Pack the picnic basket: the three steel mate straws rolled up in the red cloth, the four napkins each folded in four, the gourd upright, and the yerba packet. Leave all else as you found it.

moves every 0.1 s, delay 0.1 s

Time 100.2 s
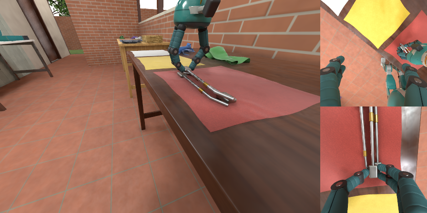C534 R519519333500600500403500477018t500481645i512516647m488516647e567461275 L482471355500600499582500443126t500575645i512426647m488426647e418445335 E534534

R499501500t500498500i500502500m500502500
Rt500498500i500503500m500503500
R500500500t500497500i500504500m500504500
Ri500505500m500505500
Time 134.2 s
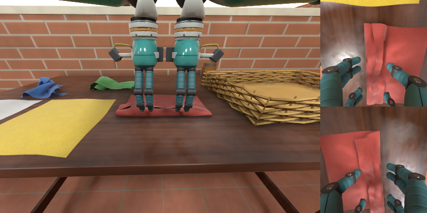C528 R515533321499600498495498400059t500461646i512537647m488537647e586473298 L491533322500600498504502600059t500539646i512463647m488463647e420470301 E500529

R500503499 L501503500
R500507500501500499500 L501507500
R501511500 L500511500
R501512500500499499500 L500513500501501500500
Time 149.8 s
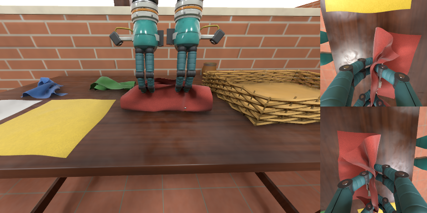C528 R515523324499599489496489401000t500495643i512508646m488508646e584464300 L492524325500599489504511599000t500506644i512493646m488494645e423462302 E500529

R500497504502500500500i500491496 L500496503
R500498502t500508496 L500498502501500500500
hold
hold
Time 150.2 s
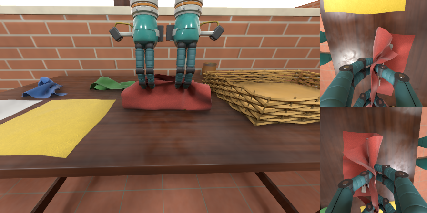C528 R515521326499600491496491400000t500495643i512508646m488508646e584463300 L492522327500600492504508600000t500506644i512493646m488494645e423461302 E500529

Rm500492497
hold
hold
hold
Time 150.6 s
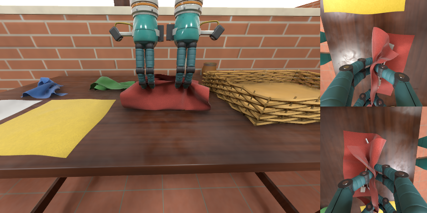C528 R515521326499600491496491400000t500495643i512508646m488508646e584463300 L492522327500600492504508600000t500506644i512493646m488494645e423461302 E500529

hold
hold
hold
hold
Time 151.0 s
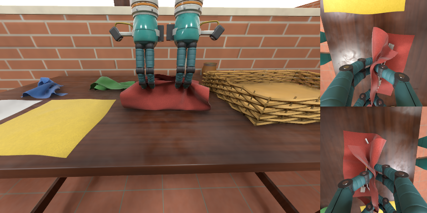C528 R515521326499600491496491400000t500495643i512508646m488508646e584463300 L491522327500600492504508600000t500506644i512493646m488494645e423461302 E500529

hold
hold
hold
R500501496 L500500496
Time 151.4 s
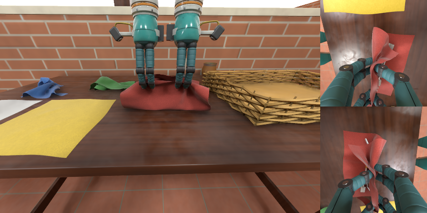C528 R515521326499600491496491400000t500495643i512508646m488508646e584463300 L491522327500600492504508600000t500506644i512493646m488494645e423461302 E500529

R500501493501500500500 L500500492501500500500
R500502489503500500500 L500501489502500500500
R499502486503500500500 L500502487503500500500
R500504485503500499500 L499503485503500500500
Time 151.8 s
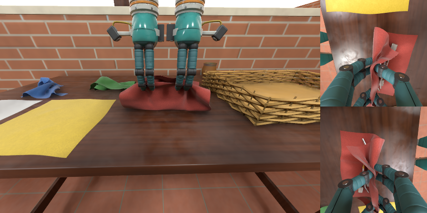C528 R515522322499600494496494400000t500495643i512508646m488508646e585464299 L492522323500600494504506600000t500506644i512493646m488494645e422461301 E500529

R500505485503500499500 L499504485503500500500
R499505485503500500500 L500505486503500500500
R499505486503500500500 L500505486503500500500
R499507487503500500500 L499506486503500500500
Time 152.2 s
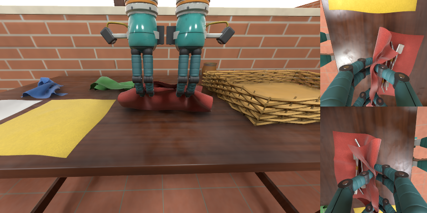C528 R515524315500600499496499400000t500495643i512508646m488508646e588464298 L491524316500600499504501600000t500506644i512493646m488494645e419461301 E500529

R500508487503500500500 L499508487503500500500
R500509488503500500500 L499509488503500500500
R500510488503500500500 L500510488503500499500
R499511489503500500500 L500511489503500499500
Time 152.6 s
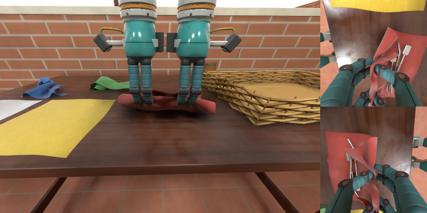C528 R515528310500600504496504400000t500495643i512508646m488508646e589466298 L491527311500600504504496600000t500506644i512493646m488494645e418462300 E500529

R499511490503500500500 L499511489503500500500
R499511490 L499511490
R500512490501500500500 L500511490501500500500
R500512491 L500512491
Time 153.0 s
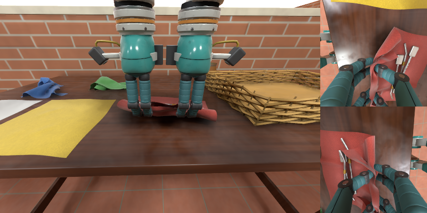C528 R514532305500600508496508400000t500495643i512508646m488508646e589469298 L491532306500600508504492600000t500506644i512493646m488494645e417465300 E500529

R500512492 L500512492
R500510494 L500510494
R500507496 L500507496
R500504498 L500504498
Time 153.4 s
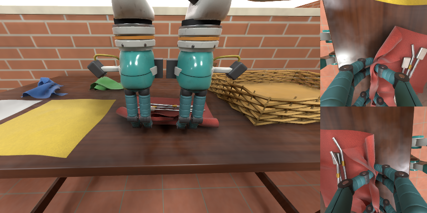C528 R514537302500600508496508400000t500495643i512508646m488508646e589472297 L491537303500600508504492600000t500506644i512493646m488494645e417468300 E500529

hold
hold
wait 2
R499499498 L499500497
R499499495501499499500t500505497i500494497m500495497 L499499495t500495498i500505498m500503498
